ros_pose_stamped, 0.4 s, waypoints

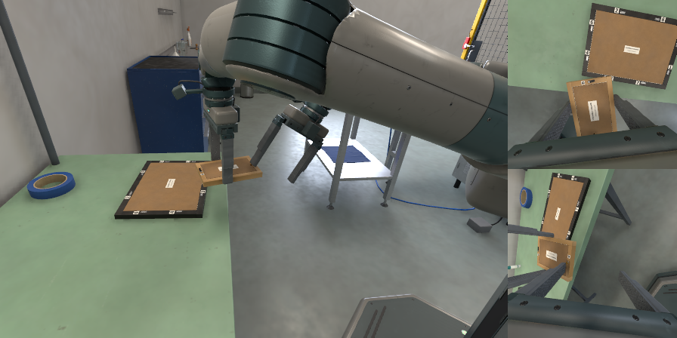R 543 238 101, 27 46 -85, -43 -73 -53, 128. L 628 356 124, 0 -1 -100, 87 -50 0, 99. Camera 194 788 460, 53 -70 -48, -78 -62 3
right_pose: {position: {x: 0.5428, y: 0.2379, z: 0.1007}, orientation: {x: -0.927, y: 0.252, z: -0.074, w: 0.268}}
right_gripper: {position: 0.1280}
left_pose: {position: {x: 0.6281, y: 0.3558, z: 0.1235}, orientation: {x: 0.866, y: 0.499, z: -0.002, w: 0.003}}
left_gripper: {position: 0.0992}

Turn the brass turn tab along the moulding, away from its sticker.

right_pose: {position: {x: 0.5321, y: 0.2211, z: 0.1300}, orientation: {x: -0.927, y: 0.252, z: -0.073, w: 0.268}}
left_pose: {position: {x: 0.6280, y: 0.3557, z: 0.1241}, orientation: {x: 0.866, y: 0.499, z: -0.003, w: 0.003}}
left_gripper: {position: 0.0849}
